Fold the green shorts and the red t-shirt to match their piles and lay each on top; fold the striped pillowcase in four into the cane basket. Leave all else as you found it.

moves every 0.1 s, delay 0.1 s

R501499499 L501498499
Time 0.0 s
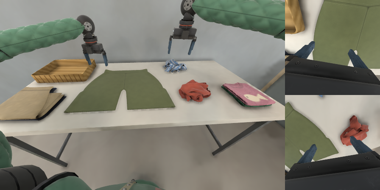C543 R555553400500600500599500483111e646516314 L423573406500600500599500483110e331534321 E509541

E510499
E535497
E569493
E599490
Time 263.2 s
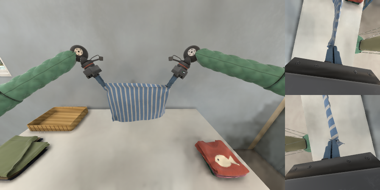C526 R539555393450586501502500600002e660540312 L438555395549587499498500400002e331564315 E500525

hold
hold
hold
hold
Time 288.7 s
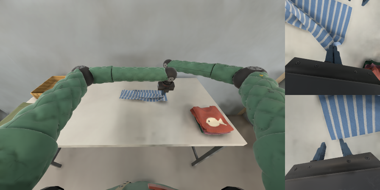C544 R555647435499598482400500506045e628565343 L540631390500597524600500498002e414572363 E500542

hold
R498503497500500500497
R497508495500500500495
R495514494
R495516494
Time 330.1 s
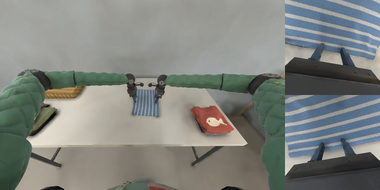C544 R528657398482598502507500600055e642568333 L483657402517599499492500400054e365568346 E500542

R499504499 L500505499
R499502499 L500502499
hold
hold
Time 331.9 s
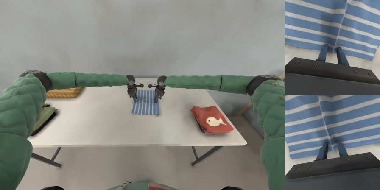C544 R528659399482598501508500600024e641570334 L484658402517599499493500400024e366569347 E500542

R499501498500500500493 L499502498500500500494
hold
R500501499500500500493 L499502499500500500492
hold
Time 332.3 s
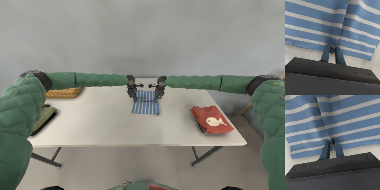C544 R527659399482598502508500600013e641570334 L483658402517599499493500400011e366569347 E500542

R500501498500500499494 L500502498500500500494
R500501498500500499494 L500502498500500500494
hold
hold
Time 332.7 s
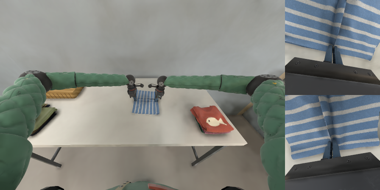C544 R528659399483598502508499600005e641570334 L484658402517599499493500400005e366569347 E500542

hold
L499502499500500500490
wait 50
R499497498 L500499498
R500493498 L500494498
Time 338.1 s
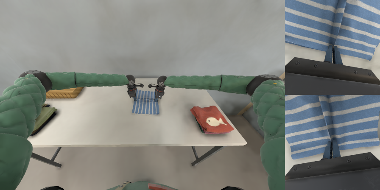C544 R528659399483598502508499600005e641570334 L483658402517599499493500400005e366569347 E500542

R500487499 L499488498
R500481499500500500495e497493503 L499481498
R499477498e497492503 L500477498
R500475499e497492503 L500475498
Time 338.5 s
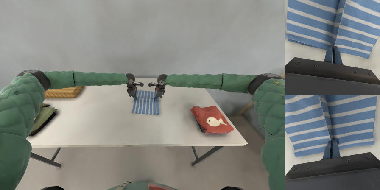C544 R528654398483598502508500600004e642568333 L483655401517599499493500400005e365567346 E500542

R500475499e497492503 L500475499
R500474499e497491503 L500474500
R500472499e498492502 L500472500
R500472499500499500500e498493502 L499472498
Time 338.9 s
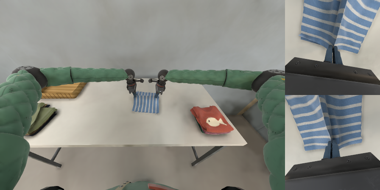C544 R528645398483598502508500600003e643563333 L484645401517599499493500400005e364563346 E500542

R499469500e497489503 L498469499
R498468501e496488504 L498468500500499500500e502496501
R498466501e496488504 L498466501e502487502
R498467501499499500500e495490505 L498468500e503485502
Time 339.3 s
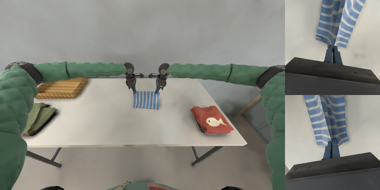C544 R527633399483598502507500600003e644558333 L483633402517599499493500400005e362558345 E500542

R498469502e494491505 L498468500e502487501
R498470503500499500500 L498470501499499500500e502490501
R498472506 L498472504e505492503
R497473509500499500500 L498473508500499500500e505492503
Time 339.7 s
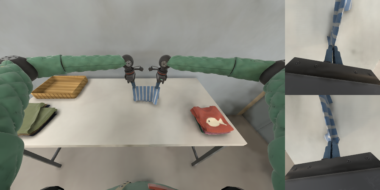C544 R527620400482598501506500600003e643552333 L483620402517599499494500400005e361550344 E500542

R496473514 L497474512
R496476518500499500500 L496476516500499500500
R496475523 L495475521
R495478525500499500500 L496477523500499500500
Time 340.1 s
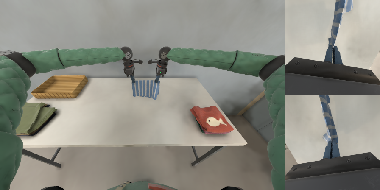C544 R526609406482598500504500600003e641548335 L482610407517598499495500400005e362546345 E500542

R495479526501499499500e478493515 L495479525501498500500
R496482525501499499500e479494514 L496483524
R496484524501499500500e479498514 L496484524
R497487524e480501513 L497486523
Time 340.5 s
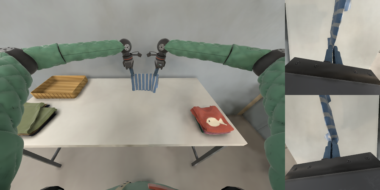C544 R524601416483599500503500600003e634544339 L480602418517598500497500400005e365543346 E500542

R497490523e478500514 L497489523
R498490523 L497491522
R497492520 L498492520
R498494518 L498494518e519501511
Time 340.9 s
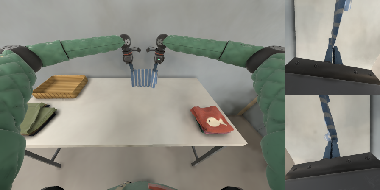C544 R523597427482598500502500600003e629542343 L479597428517598500497500400005e370542348 E500542

R499496513 L498496513
R499496509 L499497509
R500497504 L500498504
R500498501 L500498501
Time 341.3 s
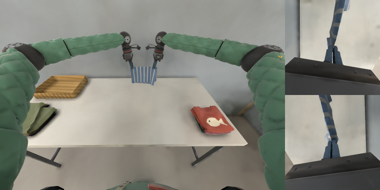C544 R522596433482598501502500600003e625542345 L478596434517598500497500400005e373541349 E500542

hold
hold
hold
hold
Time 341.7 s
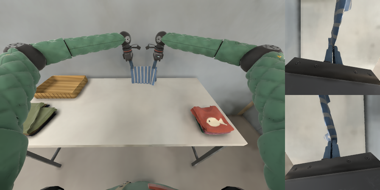C544 R522596434482598501502500600003e624542345 L478596434517598500497501400005e373541350 E500542

hold
hold
hold
hold
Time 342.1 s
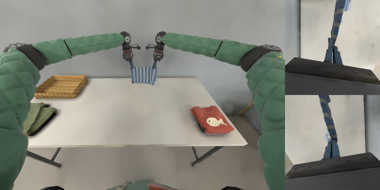C544 R522596434482598501502500600003e624542345 L478596434517598500497500400005e373541350 E500542

hold
hold
hold
hold
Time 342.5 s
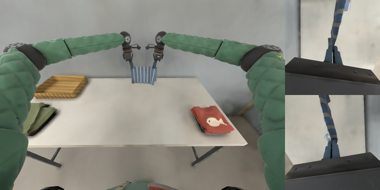C544 R522596434482598501502500600003e624542345 L478596434517598500497500400005e373541350 E500542

hold
hold
hold
hold
hold
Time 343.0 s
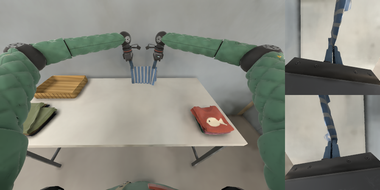C544 R522596434482598501502500600003e624542345 L478596434517598500497500400005e373541350 E500542

B500503500
B501507500
B501511500
B501516500
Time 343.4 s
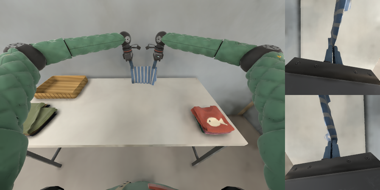C544 R522596434482598501502500600003e624542345 L478596435517599500497501400005e373541350 E500542

B502521500
B502526500
B502530500
B503535500
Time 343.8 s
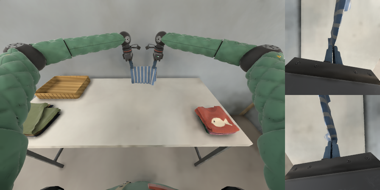C544 R522596434482598501502500600003e624542345 L478596435517598500497501400005e373541350 E500542

B504538500
B504543500
B504547500
B504551500
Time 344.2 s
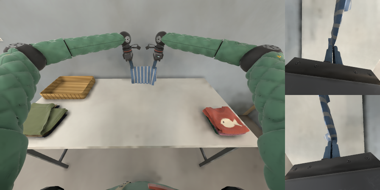C544 R522596434482598501502500600003e624542345 L478596435517599500497500400005e373541350 E500542

B504554500
B505557500
B505559500
B505561500
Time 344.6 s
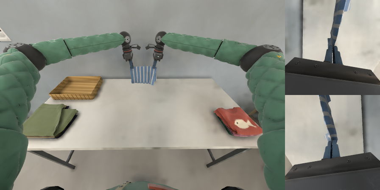C544 R522595434482598501502500600003e624542345 L478596434517598500497501400005e373541350 E500542

B505564500
B506565501
B506569501
B506569500
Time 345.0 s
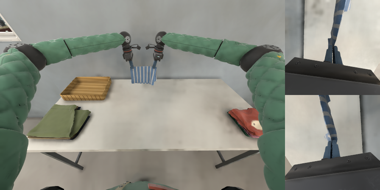C544 R522596434482598501502500600003e620542345 L478596435517599500497501400005e369541350 E500542

B506570500
B506569500
B506571500
B506569500
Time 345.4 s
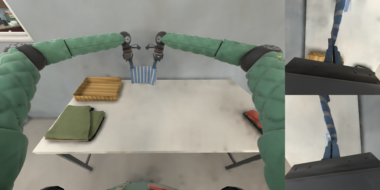C544 R522596434482598501502500600003e624542345 L478596434517598500497501400005e373541350 E500542

B506569500
B506569500
B505567500
B505565500
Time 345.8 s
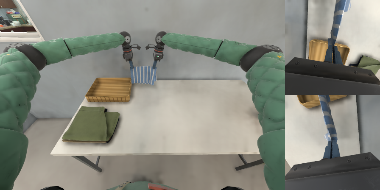C544 R522596434482598501502500600003e624542345 L478596434517598500497500400005e373541350 E500542

R501498498 B505565500
B505560500
B505559500
B505556500
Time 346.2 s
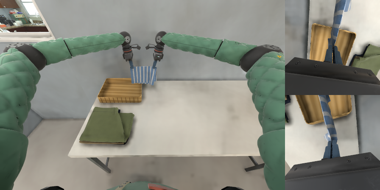C544 R522596434483598501502500600003e625542345 L479596434518598500497501400005e374541350 E500542

B505553500
B504548500
B504546500
B503541500
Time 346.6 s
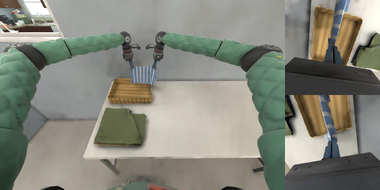C544 R523596434483598501502500600003e625542345 L479596434518598500497500400005e374541350 E500542

B503538500
B503533500
B503529500
B502525500
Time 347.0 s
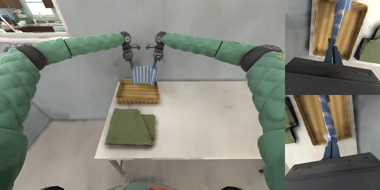C544 R523595434483598501502500600003e625542345 L479596434518598500497501400005e374541350 E500542

B502520500
B501515500
B501510500
hold
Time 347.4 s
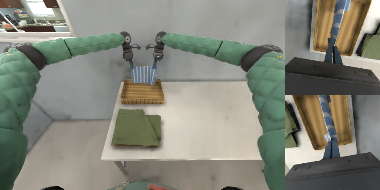C544 R523596433483598501502500600003e625542345 L479596434518598500497500400005e374541350 E500542

hold
hold
hold
hold
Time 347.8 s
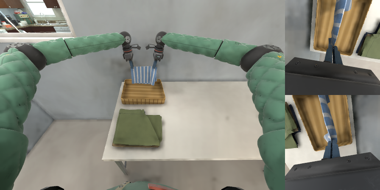C544 R523596434482598501503500600003e624542345 L479596434517598500497500400005e373541350 E500542

hold
hold
hold
hold
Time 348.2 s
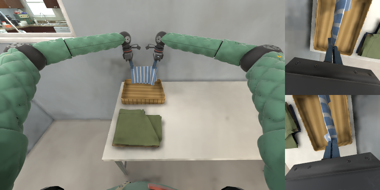C544 R522596434482598501502500600003e624542345 L478596434517598500497500400005e373541350 E500542

hold
hold
hold
hold
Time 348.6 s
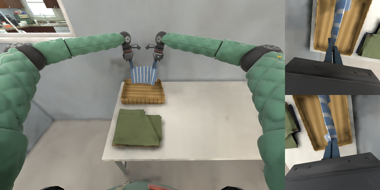C544 R522596434482598501502500600003e624542345 L478596434517598500497500400005e373541350 E500542

R500501491 L500501491
R500504483 L500504483
R500508475 L499508475
R500511471 L500510471
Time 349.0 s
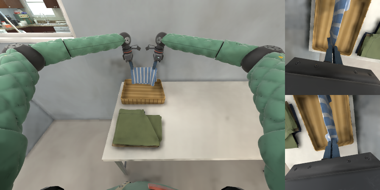C544 R522597430482598501503499600003e626543344 L478597431517599500497501400005e371541349 E500542

R500515469e508510496 L500514469e491510496
R500517471e507509497 L500516471499500500500e493508496
R499518475499499500500 L499518476
R500521479 L500519480
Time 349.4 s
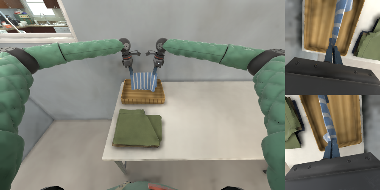C544 R522603419482598501502499600003e632545341 L478603420517598500498501400005e365543346 E500542

R500522484 L500521483
R500522486 L499523485
R500523487 L499524488
R500522491e497512502 L500521491e503512503
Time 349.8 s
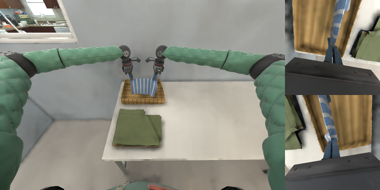C544 R522612412483598500502500600003e635550339 L478612413517599500498500400005e362548344 E500542

R500520497499500500500 L500520496499499500500
R500517501498500500500 L500517501498499500500
R500516505498500500500 L500517505498500500500
R500515508498500500500 L500515508498500500500
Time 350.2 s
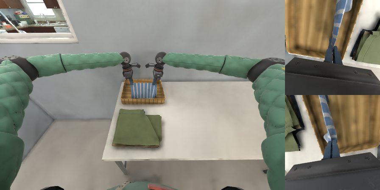C544 R522622411482598499502502600003e635554339 L478622412517598498498498400005e362552345 E500542

R500513510498500500500 L500514510498500500500
R500513511498500500500 L500512511498500500500
R500512512498500500500 L500511513498500500500
R500511514498500500500e482510511 L500511514497500500500
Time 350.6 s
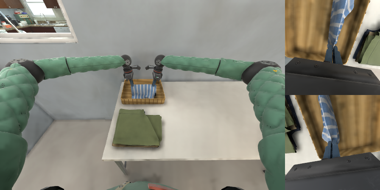C544 R522628415482598495502505600003e632557341 L478628416517598495498495400005e365556346 E500542

R500510516498500500500e480510512 L500511516497500500500
R500511516497500500500e479511512 L500511516498500500500
R500512516497500500500e480511511 L500512516498500501500
R500512515498500500500e480512511 L500512515498500501500e520511510
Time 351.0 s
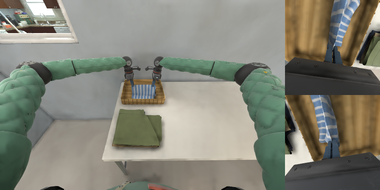C544 R522634421482598491502509600003e627561344 L478634422517598491498491400005e370559349 E500542

R500512515498500500500 L500512514497500500500e520512510
R500511514498500500500 L500510514e522512511
R500512514498500500500 L500513514498500500500e523514511
R500512514498500500500 L500512515498500500500
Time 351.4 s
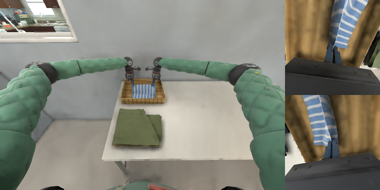C544 R522639428482598488502513599003e622563347 L478639429517598487498487401005e375561352 E500542

R501515513497500499500 L500514513497500500500
R500511514497500500500 L500512513497499500500
R500511513 L500512512
R500512511499501500500 L499511511499500500500
